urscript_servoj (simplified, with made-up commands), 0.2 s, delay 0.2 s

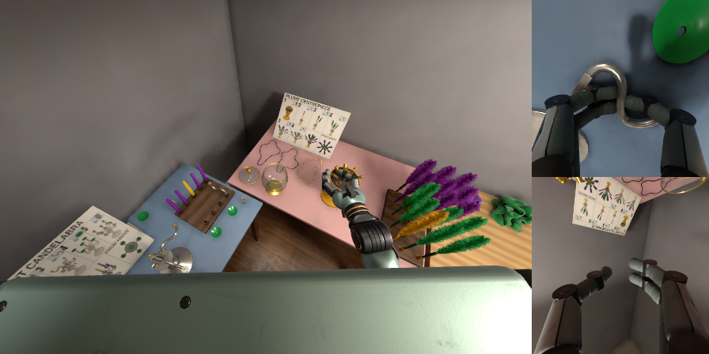R joints -36 12 136 0 -24 -90, 450 -243 1178, 97 8 -25, -12 98 -17, 23, tips 0 -20 145, 12 20 147, -12 20 147. L joints -44 29 78 41 -34 -57, 68 427 759, 4 -4 -100, -72 69 -6, 6, tips 0 13 128, 12 -11 130, -12 -10 130. Torso joints 936. Base. Camera 119 -1 1683, 54 -1 -84, -2 -100 0
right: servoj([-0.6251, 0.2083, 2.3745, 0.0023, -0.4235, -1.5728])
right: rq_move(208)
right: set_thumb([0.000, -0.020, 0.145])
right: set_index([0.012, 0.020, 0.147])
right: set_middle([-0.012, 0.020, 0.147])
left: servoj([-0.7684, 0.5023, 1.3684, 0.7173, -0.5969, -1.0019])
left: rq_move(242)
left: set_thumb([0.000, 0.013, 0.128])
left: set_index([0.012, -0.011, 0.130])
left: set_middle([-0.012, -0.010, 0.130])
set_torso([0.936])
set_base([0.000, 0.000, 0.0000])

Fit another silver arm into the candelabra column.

right: servoj([-0.6255, 0.2090, 2.3745, 0.0016, -0.4230, -1.5716])
right: rq_move(207)
right: set_thumb([0.000, -0.021, 0.145])
left: servoj([-0.7904, 0.5155, 1.4057, 0.7068, -0.6044, -0.9707])
left: rq_move(255)
left: set_thumb([0.000, 0.000, 0.121])
left: set_index([0.012, 0.001, 0.124])
left: set_middle([-0.012, 0.001, 0.124])
set_base([0.000, 0.000, -0.0003])
